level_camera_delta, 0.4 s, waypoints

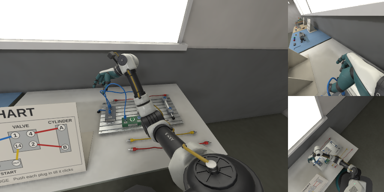R -217 368 473, -40 72 -57, -76 8 64, 50, tips 15 2 124, 15 92 125, 6 44 74, -10 40 66, -22 39 60. Base. Head -41 36. Camera 565, 5 65 76, 100 -7 0

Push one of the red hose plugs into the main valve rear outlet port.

R499502500500500500499t501500500m500500500r500500499l500500500 B500500499
